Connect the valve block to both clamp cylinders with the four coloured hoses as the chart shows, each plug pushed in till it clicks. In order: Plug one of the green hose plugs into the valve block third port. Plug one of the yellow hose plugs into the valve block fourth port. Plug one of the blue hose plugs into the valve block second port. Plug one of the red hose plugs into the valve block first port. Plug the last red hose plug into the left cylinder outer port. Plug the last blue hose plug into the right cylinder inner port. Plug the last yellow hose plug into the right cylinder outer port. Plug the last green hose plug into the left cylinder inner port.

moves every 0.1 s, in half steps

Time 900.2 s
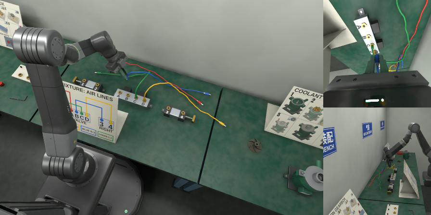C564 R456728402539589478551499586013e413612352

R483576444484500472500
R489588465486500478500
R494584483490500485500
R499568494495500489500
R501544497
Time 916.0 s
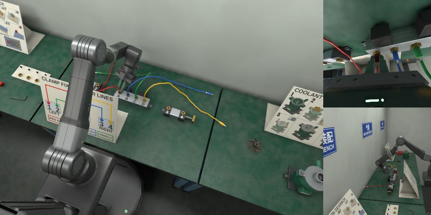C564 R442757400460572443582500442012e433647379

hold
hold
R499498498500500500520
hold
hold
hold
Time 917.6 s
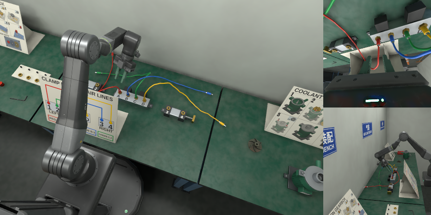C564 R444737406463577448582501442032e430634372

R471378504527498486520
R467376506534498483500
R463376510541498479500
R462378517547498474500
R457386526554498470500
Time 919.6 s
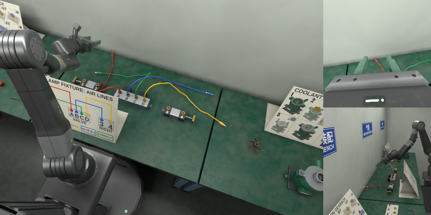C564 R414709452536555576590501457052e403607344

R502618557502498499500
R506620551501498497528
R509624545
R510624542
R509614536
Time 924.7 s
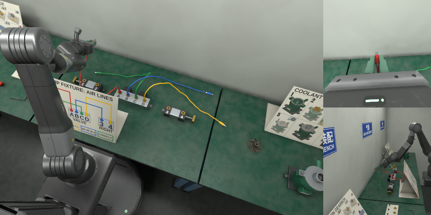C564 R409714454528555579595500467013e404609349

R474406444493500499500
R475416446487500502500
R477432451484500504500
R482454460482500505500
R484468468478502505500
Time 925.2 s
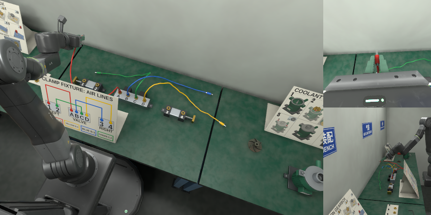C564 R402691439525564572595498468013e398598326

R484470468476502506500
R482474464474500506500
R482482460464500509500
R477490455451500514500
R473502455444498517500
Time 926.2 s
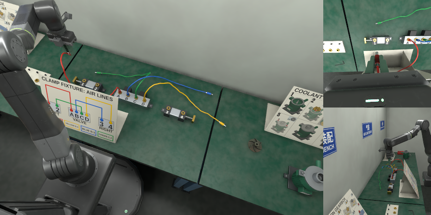C564 R389703420499599488596498473013e393607342

R495618494452500516500
R496620497462500513500
R497618499470500511500
R499612503477500507500
R500604504482500505500
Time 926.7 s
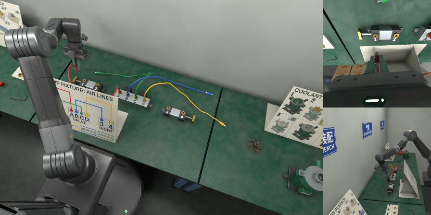C564 R387735420488588454597500474013e392630371

R499586503487500505500
R500564500493500504500
R502536499
R502516499500502500500
R502506499
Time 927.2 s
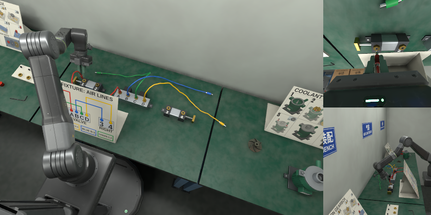C564 R387751421486584448596500473013e391642379

R502500499500500500500
hold
R501498497
R501500497
R500506496
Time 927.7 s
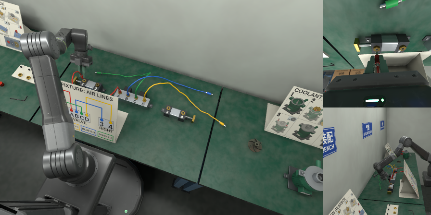C564 R387751421486584448596500473013e391643380

R499510494498500501500
R500512496
R501512497
R501512497
R501510497
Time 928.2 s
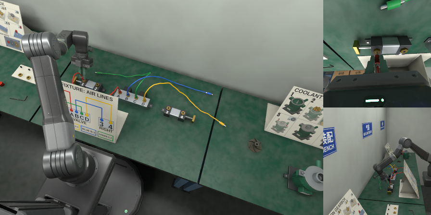C564 R387755421485584447596500473013e391645381

R501508497
hold
hold
R501512497
R501520497
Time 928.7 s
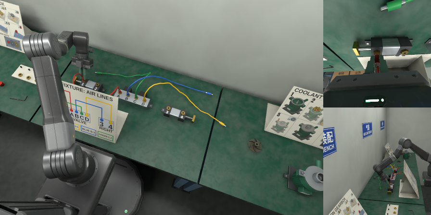C564 R387756421485583447596500474013e391646382

R501522497
R501526497
hold
hold
R500510496
R500504496
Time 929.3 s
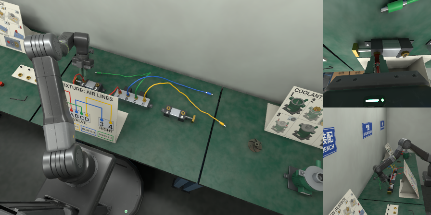C564 R387758421485583446596500474013e391647382

R500498496
R501496497
hold
hold
R501496497502500499519
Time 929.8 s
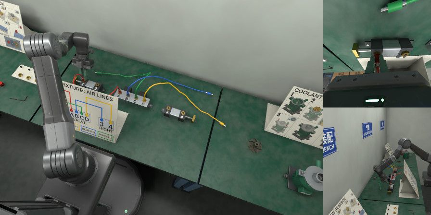C564 R387758421485584447596500473013e391647382

hold
hold
hold
hold
R501498497
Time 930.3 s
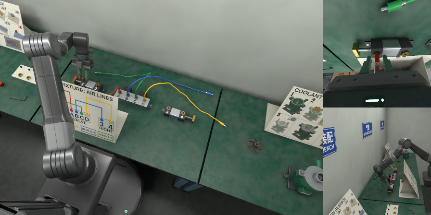C564 R387757421486584448596500473032e391646382

R502494499
R503486505
R506474512
R510458520
R517440529501502497500
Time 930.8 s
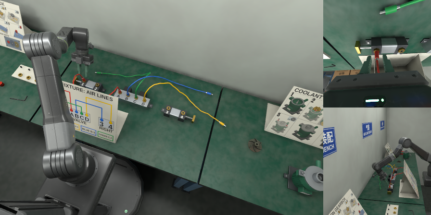C564 R388750425486584448596500473032e392645381

R526422538503504492500
R541412540506508486500
R559408537511512481500
R580414529514516479520
R597424518520518477500
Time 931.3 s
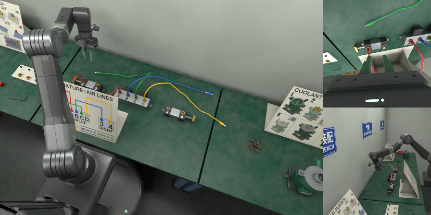C564 R404727435494590457592488462032e398637376

R609436507522520477500
R615444497523522479500
R622452492524526481500
R622460489525528483500
R626468487524528486500
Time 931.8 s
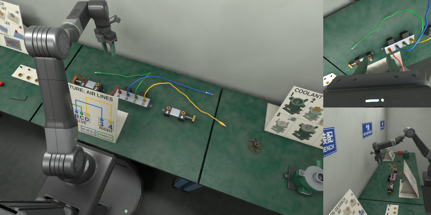C564 R437714434504598479577484438052e410623365

R627476485521530489500
R629486479518532491500
R628496478514532493500
R627502476512532492500
R629506475509532491500
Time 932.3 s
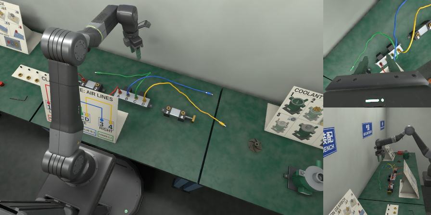C564 R469712429506599490555488418052e426619358

R628506473506534490500
R626508474503534487500
R624510475500532482500
R624514475498532479500
R621524474498532474500
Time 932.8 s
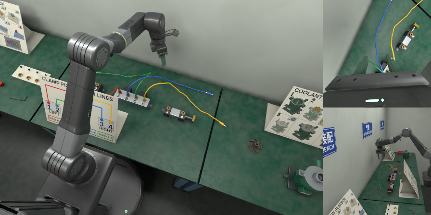C564 R504715422517598489525485404052e442626359

R619536473499530467500
R611550475501528462500
R604564474502526461500
R599576474503524458500
R596582476505520457500
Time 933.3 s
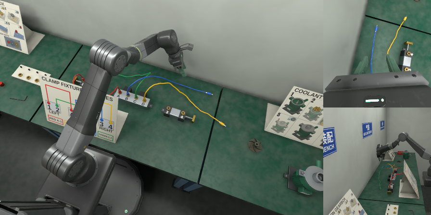C564 R535730415544588481493483402052e454639364

R591584476509518460528
R591584476510514463500
R587580476509512469500
R576572482510510475500
R558556486509506482500
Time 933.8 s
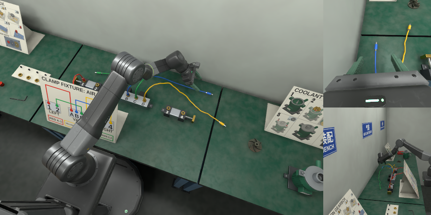C564 R560752409566572479475496403079e468658367

R537536490505502488500
R518518495504500494500
R505506497
hold
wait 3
R496496500
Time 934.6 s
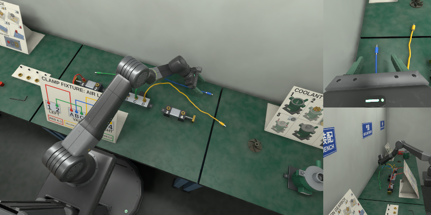C564 R566758407570569481474500404080e471664367

R494496501
hold
hold
hold
R505504497500504500460
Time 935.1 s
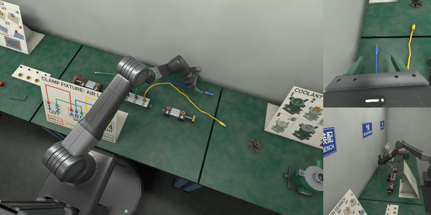C564 R566758407570569481473500404080e471664367

R517512494500506500460
R533524490500510500460
R545532486500514500500
R547536487502514499460
R539534489502510499480
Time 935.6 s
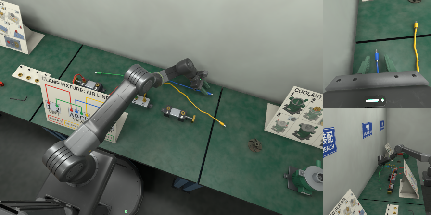C564 R576766405567570474463500407040e477678368

R523528493500506500500
R509522495499504498500
R501514497
R497510499
hold
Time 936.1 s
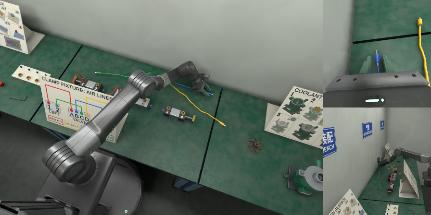C564 R579771404566569471461500408032e479688368

hold
R497500499500500500468
hold
hold
hold
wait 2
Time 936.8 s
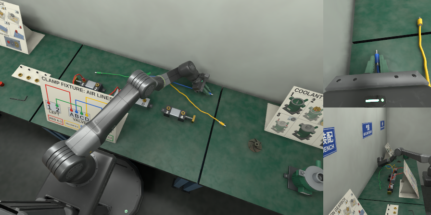C564 R579771404567569472461500408013e479688368

hold
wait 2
R498490496
R496476497501500502500
R491450496502500504500
R485428492503500505500
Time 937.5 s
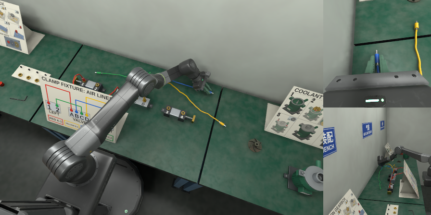C564 R578764404565570472461500408013e478683368

R476408488505500509500
R467398483505500513500
R456392480505500518500
R450394476507500523500
R443396473510500529500
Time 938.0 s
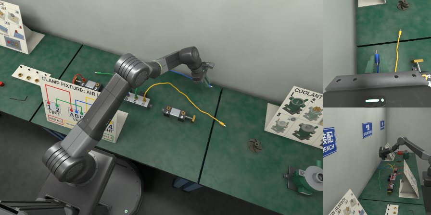C564 R567737399553582477462500408013e472653361

R437402469512500532500
R428408465514500536500
R420418462515500542500
R414432459517500552500
R408446457520500557500
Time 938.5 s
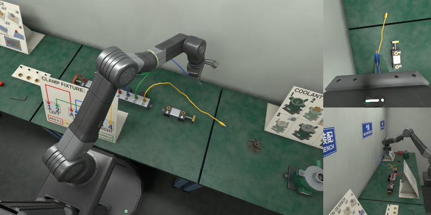C564 R549716390523597489462499407013e464629347

R402470453523498562500
R398494453525498566500
R404524457525498566500
R412548460526498563500
R427574467523498558500
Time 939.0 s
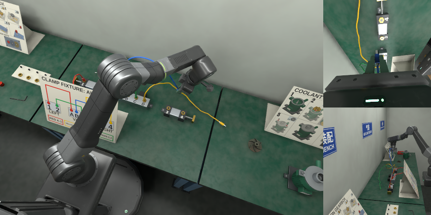C564 R524718378466593512464499407013e467623334

R443592473519500551500
R460602480515500539500
R472602485513500529500
R482588491508500521500
R489568497506500512500
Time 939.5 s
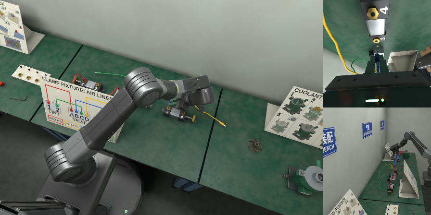C564 R514746374436573524465500406013e483640335

R494542496503500505500
R496522497
hold
hold
R499498498
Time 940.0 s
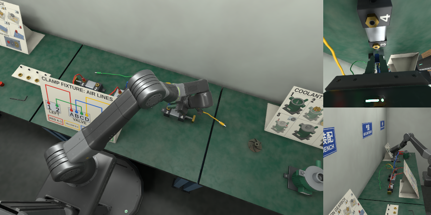C564 R513750374435572524465500406013e486645336

hold
hold
hold
hold
hold
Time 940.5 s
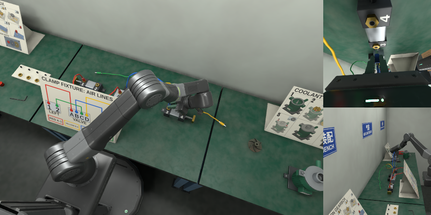C564 R513750373435572524465500406013e486645336

hold
hold
hold
hold
R496506502
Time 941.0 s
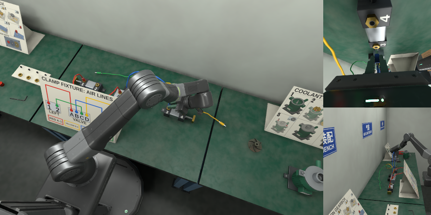C564 R513751373435572524465500406013e486645336

R496512502
R496512502
R497512499
R497512499
R497510499
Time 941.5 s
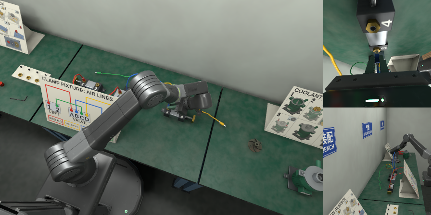C564 R513754374434572524465500406013e487647337

R497508499
hold
hold
hold
R497512499
R497520499
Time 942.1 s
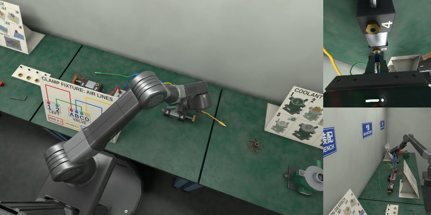C564 R513755374434571524465500406013e488648338

R497522499
R497526499
hold
hold
R497510499
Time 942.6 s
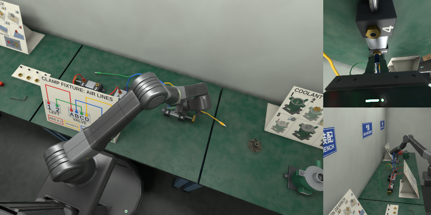C564 R513757374434571525465500406013e489650338

R497504499
R497500499
R497496499
hold
hold
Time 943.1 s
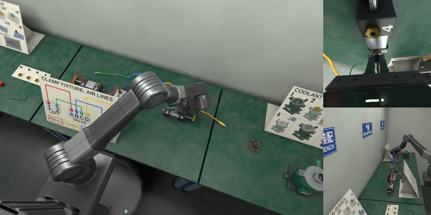C564 R513757374435572524465500406013e488649338

hold
hold
hold
hold
hold
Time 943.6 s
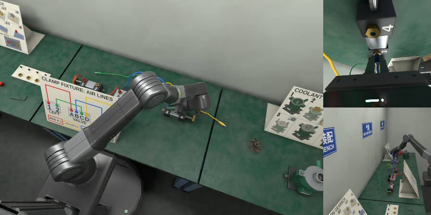C564 R513757374435572524465500406013e488649338

hold
hold
R497496499500500500519
hold
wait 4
R499498498
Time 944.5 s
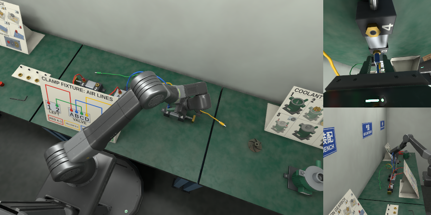C564 R513757374435572524465500406032e488648338

R504492498
R509484495
R518466491
R526448489500500496500
R531424486497500490500
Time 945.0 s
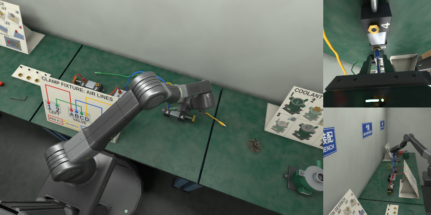C564 R517750372436573524465500406032e487646335

R534402487492500484500
R538386487486500473500
R548382489482502460521
R564392485476502449500
R584408480472502440500
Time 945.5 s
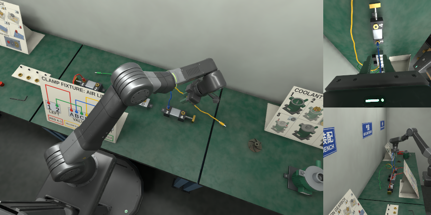C564 R531720369461591513464497407032e474627331

R605438478469502430500
R617468474466502425500
R619506473466504425500
R617538474468504424500
R604570476471502430500
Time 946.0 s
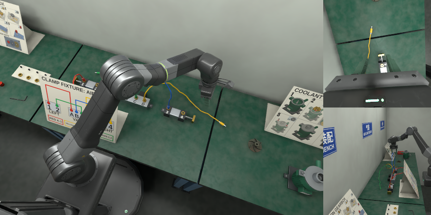C564 R562715362527595483457495410053e470625335

R589592481474500437527
R569614485479500446500
R549626491484498455500
R530624494489498465500
R517610494492498475500
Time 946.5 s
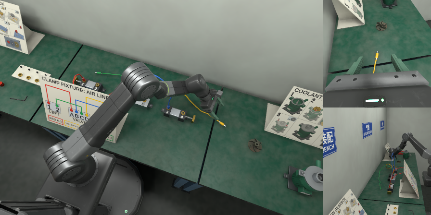C564 R580744358565568467456499410080e482645343

R506582495494498483500
R501554497497500490500
R499526498500500496500
hold
hold
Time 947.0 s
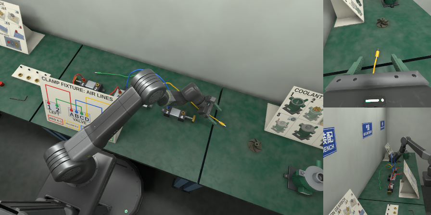C564 R582757358571562465456500410080e487655345

hold
hold
hold
hold
R498500496
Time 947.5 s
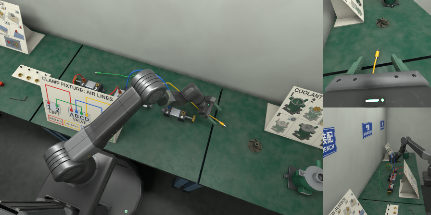C564 R582757358571562465456500410080e487655345

hold
hold
hold
R509506495499502498460
R520516490499506498460
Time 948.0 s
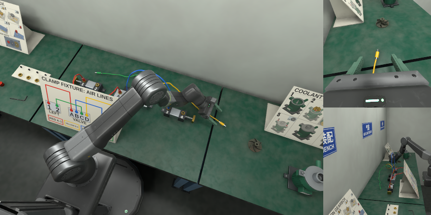C564 R583759357570561464455500411080e488657345

R532532484500508500460
R542540481500510500500
R534542483500508500470
R520536490499506498500
R506522495
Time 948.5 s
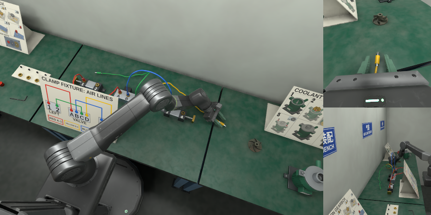C564 R592769353568561459449499414040e494671345

R499512498
hold
R497500499
hold
R497498499502500499468
